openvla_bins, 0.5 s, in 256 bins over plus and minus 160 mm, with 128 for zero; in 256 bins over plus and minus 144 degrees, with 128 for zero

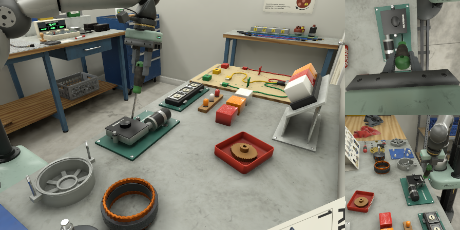R -102 -140 725, -14 95 28, -84 -26 48, 32. Base. Camera 415, 0 -88 -48

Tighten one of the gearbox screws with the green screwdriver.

123 129 120 126 127 129 68 128 128 128
